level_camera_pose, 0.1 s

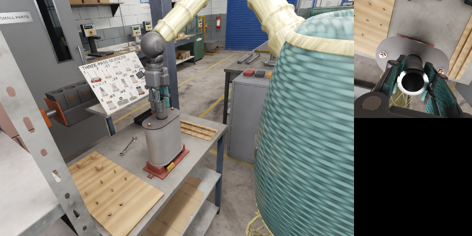R -92 328 698, 0 100 -1, 57 1 82, 38. Base. Camera 627, -4 49 87, 100 7 0
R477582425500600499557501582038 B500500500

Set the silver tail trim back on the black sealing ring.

R477582425499600499557501582078
